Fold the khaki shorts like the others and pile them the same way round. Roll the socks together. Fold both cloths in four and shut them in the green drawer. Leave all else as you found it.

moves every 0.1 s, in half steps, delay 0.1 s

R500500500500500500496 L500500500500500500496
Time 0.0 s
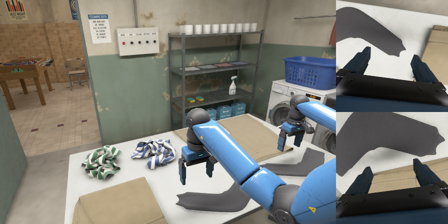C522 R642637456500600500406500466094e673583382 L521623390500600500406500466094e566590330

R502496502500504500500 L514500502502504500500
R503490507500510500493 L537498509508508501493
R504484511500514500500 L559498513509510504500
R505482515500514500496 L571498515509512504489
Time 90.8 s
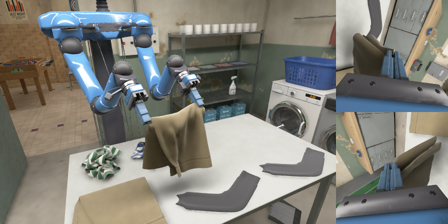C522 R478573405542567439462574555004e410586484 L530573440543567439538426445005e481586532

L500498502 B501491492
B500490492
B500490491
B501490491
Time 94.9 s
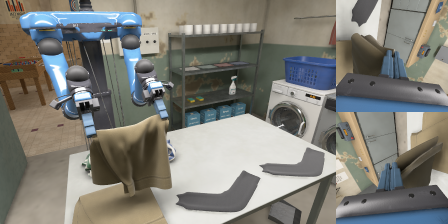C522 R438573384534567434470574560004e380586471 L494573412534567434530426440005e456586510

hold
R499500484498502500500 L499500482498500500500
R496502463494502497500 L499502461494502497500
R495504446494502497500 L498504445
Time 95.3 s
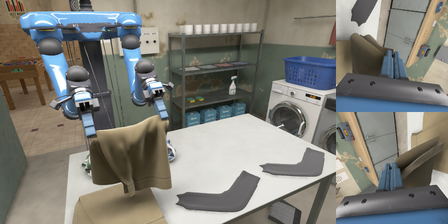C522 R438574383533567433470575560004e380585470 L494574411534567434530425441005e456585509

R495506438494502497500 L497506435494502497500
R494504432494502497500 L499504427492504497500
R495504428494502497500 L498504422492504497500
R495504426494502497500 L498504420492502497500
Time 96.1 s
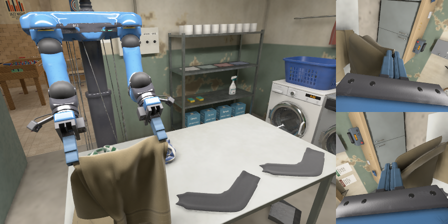C522 R436577352534560427475580554004e379575458 L493577379534560428525420445005e456569494

R495508450494504497500 L500508445492502497500
R496510463492502497500 L499510461492502499500
R498512477494502497500 L498512475494502499500
R497516491496502497500 L500516490496502497500
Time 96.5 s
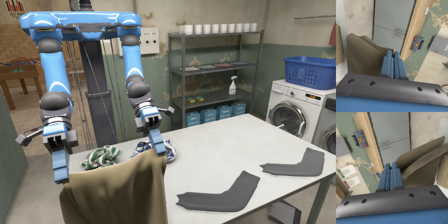C522 R435580340534556424477583551004e379570453 L493580366534556424523417449005e456559488

R498520500 L500520500
R497528504 L499528504
R497532506 L499532506
R497536508 L497536508
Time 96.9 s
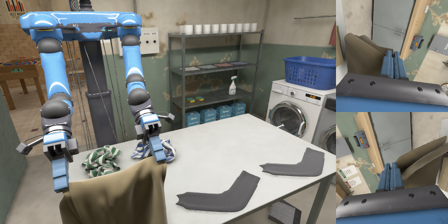C522 R435585339534555423478584550004e378571453 L493585365534555423522416450005e456559488

R497536508 L496536509
R493536515500500502500 L493536515500500500500
R490534521502500502500 L492534521502500500500
R487536528 L489536528
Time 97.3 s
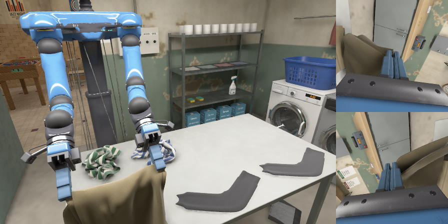C522 R434594341533555423478584550004e377574456 L492594366534555423522416450005e456563490

R486536532502500500500 L486536532502500500500
R486538534504500501500 L486536532
R486534532 L486534532502500500500
R486536532502500500500 L486538532504500503500
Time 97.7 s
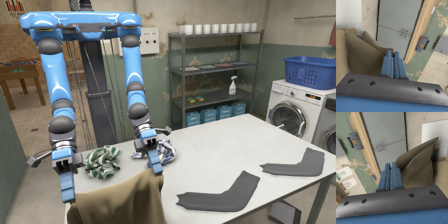C522 R431602348533557425477582552004e374581461 L489602373533557425522418448005e454572496

R484536532504500503500 L486538532504500503500
R484536534504500503500 L484536534
R485536536504500501500 L483536536502500500500
R483536538504500501500 L485534538504500501500
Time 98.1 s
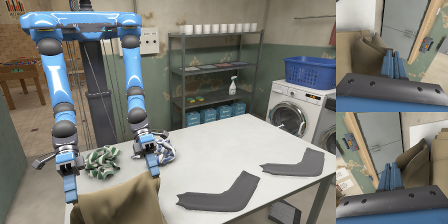C522 R428611355532559426476581554004e371588468 L486611380532559426524419446005e452580502

R483534538 L485534538504500501500
R483534536502500502500 L483536536504500501500
R483534536504500503500 L483534536504500503500
R483534536504502501500 L485534536504500503500
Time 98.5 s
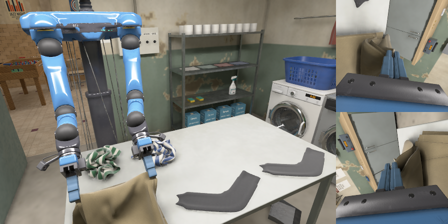C522 R424619363532561428475579556004e367593475 L482619388532561428524421444005e450587509

R486534534504502501500 L485534536504500501500
R486534534504500501500 L484532534504500501500
R483534536504500503500 L484532534
R483532536504500503500 L485534536504500501500
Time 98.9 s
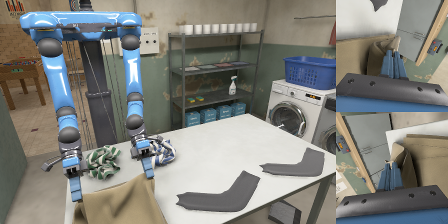C522 R421627371531564429475577559004e364598482 L479626396531564430526423441005e448592516

R484532534504500501500 L485532536504500501500
R484530534504500501500 L486530534504500503500
R484530534504500503500 L486530534504500503500
R486526532504500503500 L486526534504500501500
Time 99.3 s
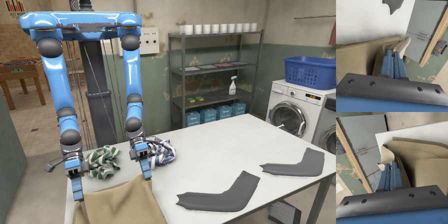C522 R417634378530566431474575561004e360601488 L475634404530566431526425439005e446596523

R486524532504500501500 L486524534504500501500
R486524534504500501500 L486522534504500503500
R486520534 L484522534
R486520534504500503500 L484518532502500500500
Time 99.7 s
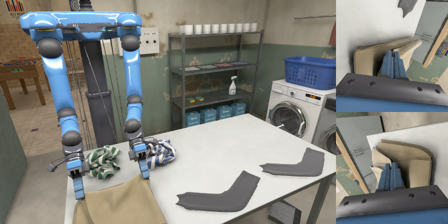C522 R414640386529568433473573563004e357604494 L472640411529569433528427437005e445600530

R486518532 L486518532504500501500
R487514526502500500500 L489514527504500501500
R490510521502500500500 L492510521
R496504511502500500500 L496506511502500500500
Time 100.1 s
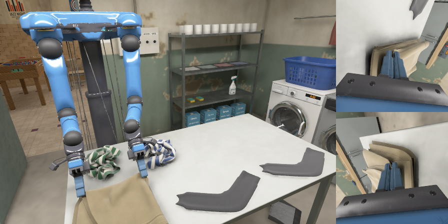C522 R411644392529570434472572564004e354605500 L469644418529570435528429436005e443602536

hold
R500500500
hold
L500500502
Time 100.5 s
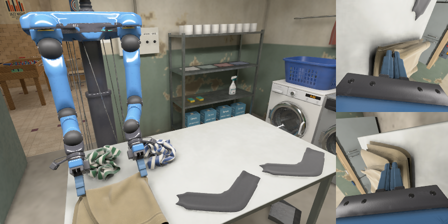C522 R411645394529570435472571565004e354606501 L469645419529570435528429435005e443603537

hold
R497500504 L497500504
R497502508 L497502508
R496502511 L496504511
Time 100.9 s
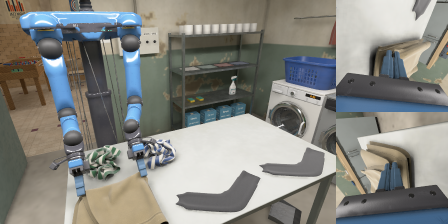C522 R411645394529571435472571565004e353606501 L469645419529570435528429436005e443603537

R496500511 L494502511
R496500509500500500505 L494502509500500500510
L497500506502500500504
R498500502
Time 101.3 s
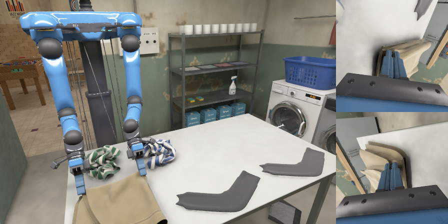C522 R410645396529570435472571565004e352606503 L468645421529570435528429436007e443603539

hold
hold
R500498500
hold
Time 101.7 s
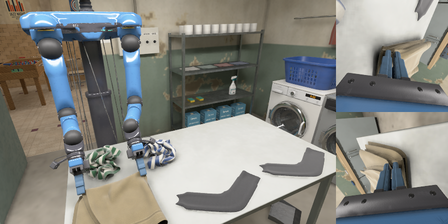C522 R410645396529571435472571565008e352606503 L468645421529571436528429435009e443603539

hold
R500498500500500500509 L500498500500500500508
hold
R500498502500500500503 L500498502500500500511
R499498506 L499498506
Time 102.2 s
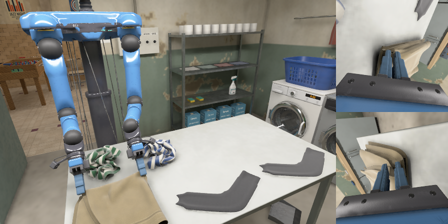C522 R410645396529571435472571565017e352606503 L468645421529571436528429435009e443603539

R496492513 L494492513500500500504
R490482525 L490482525
R484470534 L486470534
R481460539 L483460540
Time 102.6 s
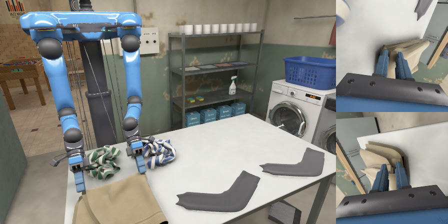C522 R409643399529571435472571565020e351607506 L467643424529571436528429435021e442604542

R486458532502504498503 L486460534497496504500
R493470517505512493500 L495470517496486509503
R499480504510520490504 L501480504498480514500
R503484496512524488500 L504482499497476516500
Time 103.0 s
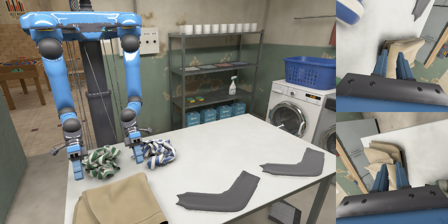C522 R405635406528571435477570567023e348607511 L464635431529571436534429438024e441606548

R503486494510524488500 L508484499497472518500
R503484496510524488500 L510484502497472518500
R504482499511526486500 L511484504497474518500
R506484499511526486503 L513484504497474518503
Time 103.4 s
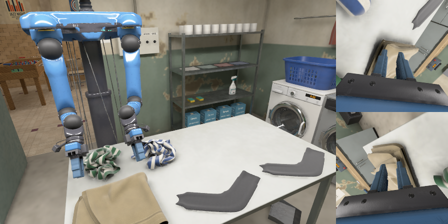C522 R406632405523574437497565576024e350607507 L465632431532573440554434448024e441605544

R509486497513524486500 L514486502497472518504
R509488497513524486500 L516488503497472518500
R509488497510526488500 L518488503497474518500
R509488497512526488500 L518488503497474518500
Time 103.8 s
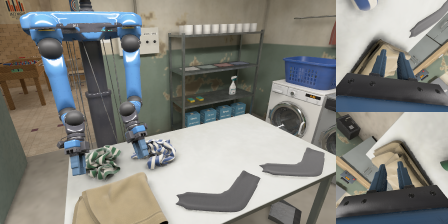C522 R408628405519577439519558580027e353606503 L468628432534577445572442463028e442604541

R509488495513524486503 L518488503497472518500
R511490496511524486500 L518488503497472518500
R511490496510526488500 L520490504497474518503
R511490496512526488500 L520490504497474518500
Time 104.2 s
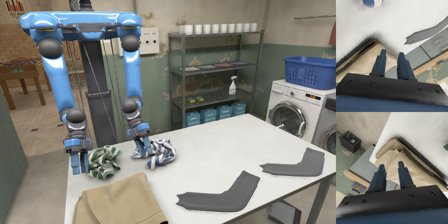C522 R410626404516581443540547578030e357605499 L472626433534580450586452482028e443603537

R513490496513524486500 L520490504497474518504
R513490498511524486500 L520490504497474516500
R513490496510526488503 L520492504497472516500
R513492496510526488500 L520492504497472518500
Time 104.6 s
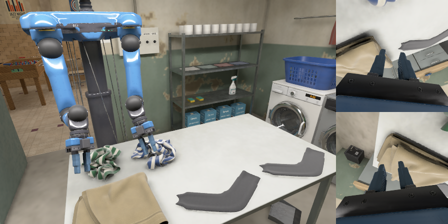C522 R413624403513584448560536572030e361603494 L477624433533583455593464501032e445602534

R511492496511524486504 L519492505497474518500
R511492496513524486500 L519492505497474518500
R511492496513524486500 L518492503497474518504
R513494498511524486500 L518494503497472518500
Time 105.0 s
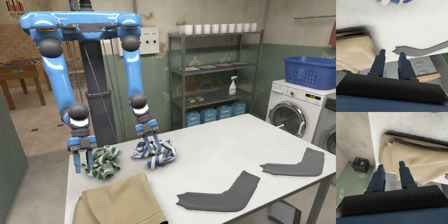C522 R415622402512587453576523561034e364601490 L481622434530586460595477522032e448600531

R511494498511526486500 L516494503497472518505
R511494498513526486500 L514494502497474518500
R511494498512524488504 L514496502497474518500
R509496497510524488500 L514496502497474518500
